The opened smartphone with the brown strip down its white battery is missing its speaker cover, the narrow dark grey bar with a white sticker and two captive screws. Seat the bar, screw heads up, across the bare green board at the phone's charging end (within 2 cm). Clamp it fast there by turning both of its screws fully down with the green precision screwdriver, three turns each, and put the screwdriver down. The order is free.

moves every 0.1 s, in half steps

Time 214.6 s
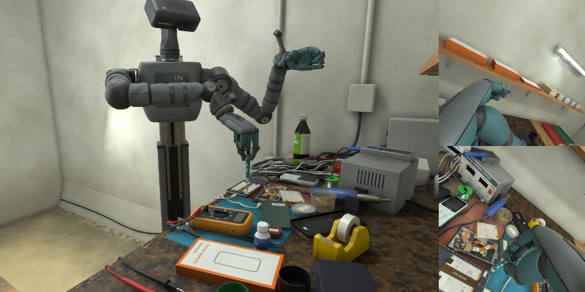C513 R521553452507600498583493445002t514538624i525556626m506553625r490542558l478541553e431509451 L564483480461524411413523544096t515512623i521394624m504394625r487393622l472396602e549536563

hold
hold
hold
R505502494
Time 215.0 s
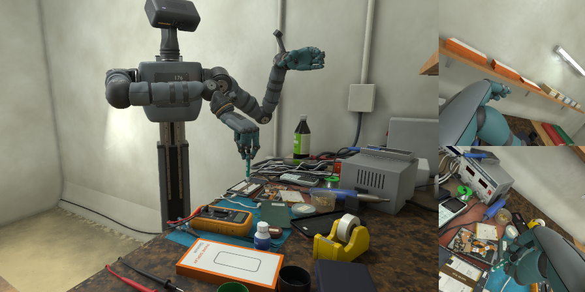C513 R522553452507600499583494445002t514538624i525556626m506553625r490542558l478541553e431508451 L564483480461524411413523544096t515512623i521394624m504394625r487393622l472396602e549536563

R511502492
R514504489
R516508488
R510512490
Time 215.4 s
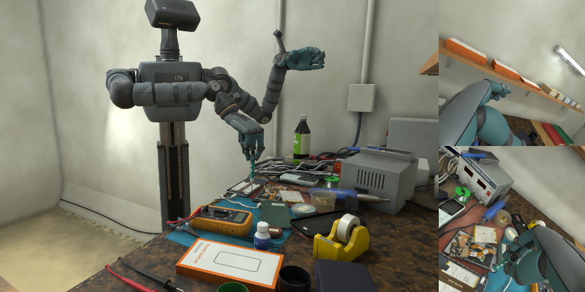C513 R525553451507600499583494445002t514538624i525556626m506553625r490542558l478541553e434509452 L564483480461524411413523544096t515512623i521394624m504394625r487393622l472396602e549536563

R504514495
R500512497
R496508498
R494506499
